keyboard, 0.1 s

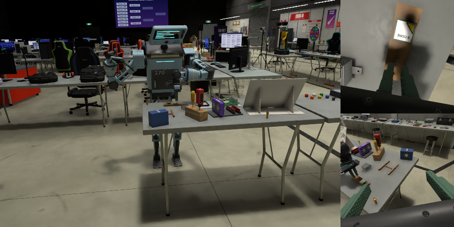R -419 255 2205, 60 36 -72, -71 -18 -68, 110. L 42 548 2157, -1 100 0, -9 0 100, 15. Base. Camera 611, -1 30 95, 100 2 0

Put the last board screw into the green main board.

L> a1 f5 s1 z7
